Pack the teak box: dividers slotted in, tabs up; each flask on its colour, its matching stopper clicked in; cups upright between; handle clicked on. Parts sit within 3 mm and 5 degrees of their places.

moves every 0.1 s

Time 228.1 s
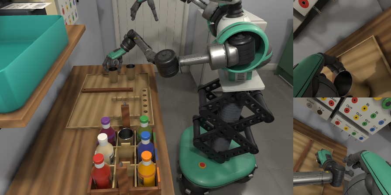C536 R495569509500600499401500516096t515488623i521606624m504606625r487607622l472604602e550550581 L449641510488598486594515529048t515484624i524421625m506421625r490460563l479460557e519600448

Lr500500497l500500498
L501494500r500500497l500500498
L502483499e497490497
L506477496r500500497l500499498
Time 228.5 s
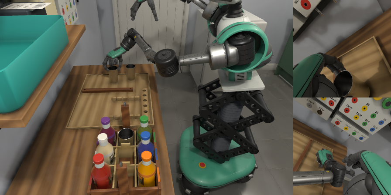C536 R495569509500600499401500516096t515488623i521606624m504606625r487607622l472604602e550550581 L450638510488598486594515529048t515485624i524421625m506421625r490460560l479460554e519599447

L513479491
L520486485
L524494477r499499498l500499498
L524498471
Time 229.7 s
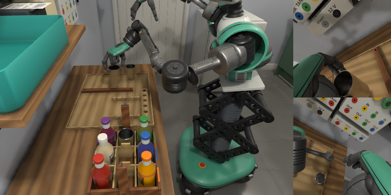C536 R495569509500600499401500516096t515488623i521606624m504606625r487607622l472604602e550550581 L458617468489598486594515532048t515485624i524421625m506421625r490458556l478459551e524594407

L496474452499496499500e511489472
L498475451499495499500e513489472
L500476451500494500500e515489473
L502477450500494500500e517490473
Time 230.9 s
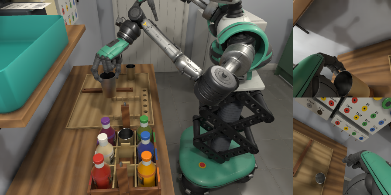C536 R495569509500600499401500516096t515488623i521606624m504606625r487607622l472604602e550550581 L464592402494599485583514555048t515485624i524421625m506421625r490458556l478459551e550583376

L511494447500494500500e530491482
L512497447500494500500
L513500447500494499500
L513504447500494500500
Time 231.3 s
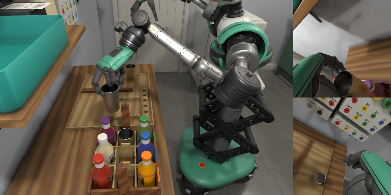C536 R495569509500600499401500516096t515488623i521606624m504606625r487607622l472604602e550550581 L470590379496599485577513562048t515485624i524421625m506421625r490458556l478459551e563580369

L513508448500494500500
L514513450500494500500
L514517451500494500500
L513523454500495500500
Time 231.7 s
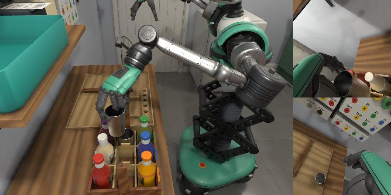C536 R495569509500600499401500516096t515488623i521606624m504606625r487607622l472604602e550550581 L477596357498599485571512569048t515485624i524421625m506421625r490458556l478459551e576577365

L512529459500495500500
L510534467500496500500
L507535477500497500500e511498499
L504531487499498500500e507502499
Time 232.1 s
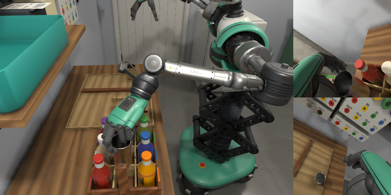C536 R495569509500600499401500516096t515488623i521606624m504606625r487607622l472604602e550550581 L481610343499599485567512573048t515485624i524421625m506421625r490458556l478459551e584574364

L502525495499498500500
L500515499
hold
hold
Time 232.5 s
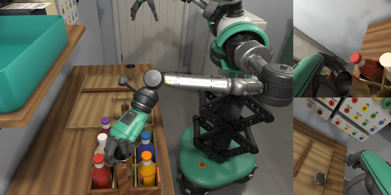C536 R495569509500600499401500516096t515488623i521606624m504606625r487607622l472604602e550550581 L482618341499599484566512574048t515485624i524421625m506421625r490458556l478459551e585575364

hold
L500502500501500501500
L500506500501500502500
L501510500
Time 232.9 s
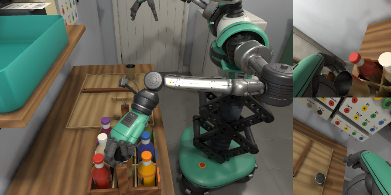C536 R495569509500600499401500516096t515488623i521606624m504606625r487607622l472604602e550550581 L482619341498599485566513574048t515485624i524421625m506421625r490458556l478459551e585575364

L500513500
L500517500
L500522500
L500524500
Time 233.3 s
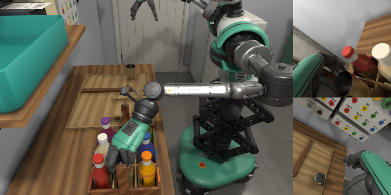C536 R495569509500600499401500516096t515488623i521606624m504606625r487607622l472604602e550550581 L482627341498599485566513574048t515485624i524421625m506421625r490458556l478459551e585575364

L500524500
L500521500
L500517500
L501512500
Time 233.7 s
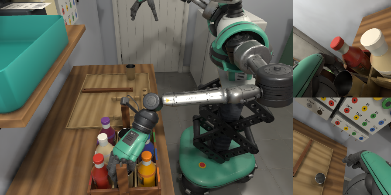C536 R495569509500600499401500516096t515488623i521606624m504606625r487607622l472604602e550550581 L482637341498599485566513574048t515485624i524421625m506421625r490458556l478459551e584575364

L501509500t500487498i499507499m501506499
L500505500t500496500i500502500m500502500
Lt500501500i500499500m500499500
Lt500501500i500499500
Lt500501500i500498500m500498500
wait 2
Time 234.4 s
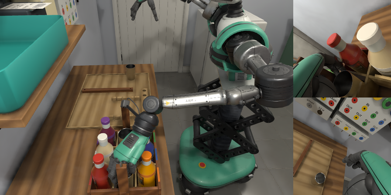C536 R495569509500600499401500516096t515488623i521606624m504606625r487607622l472604602e550550581 L482639341498599485566513574053t515487624i524419625m506419625r490458556l478459551e583575364

hold
L501487501m500501500
L501474501
L500464504
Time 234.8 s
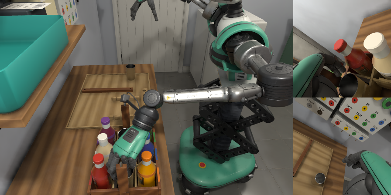C536 R495569509500600499401500516096t515488623i521606624m504606625r487607622l472604602e550550581 L482634341497599485566513574053t515487624i524418625m506420625r490458556l478459551e585575364

L500459510t500501500r500502503l501502502
L500458521m500499500r500502506l500502505
L500461532r500502506l501502505
L500468542500502500500r500500503l500501503
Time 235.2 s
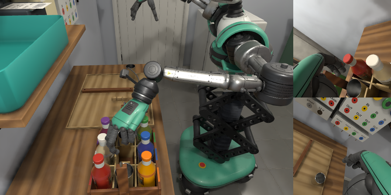C536 R495569509500600499401500516096t515488623i521606624m504606625r487607622l472604602e550550581 L481615352497599485566513574054t515488624i524418625m506419625r490460562l479461556e585574364

L499475549501505500500r500500502l500500502
L500482553501508500500r500500502l500500502
L500487555501510500500
L500491555501511501500r500500502l501500502
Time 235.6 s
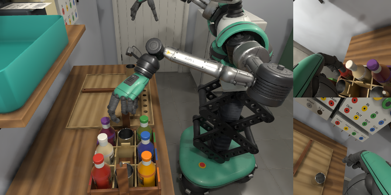C536 R495569509500600499401500516096t515488623i521606624m504606625r487607622l472604602e550550581 L480607375495599486575513565054t515488624i524418625m506419625r490460564l478461558e581575365

L499494555501512501500r500500502
L499496555501513501500r500500502
L500499556501514500500l500500501
L500502556502515500500
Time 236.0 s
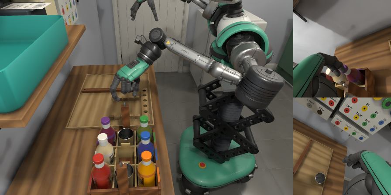C536 R495569509500600499401500516096t515488623i521606624m504606625r487607622l472604602e550550581 L479606399491599489586514549054t515488624i524418625m506419625r490460566l479461559e574578366

L500504556502515501500
L500505555502515501500
L500507555501515501500
L499509555502516500500e474509511
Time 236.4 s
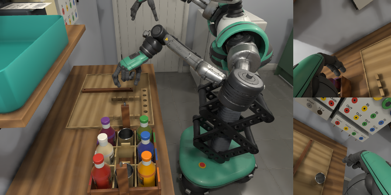C536 R495569509500600499401500516096t515488623i521606624m504606625r487607622l472604602e550550581 L479609424488599493595514529054t515488624i524418625m506419625r490460566l479461560e564582369

L499509555502516500500e473508513
L500509554502516501500e474509514
L500511555502516501500e473511516
L499510554502515501500
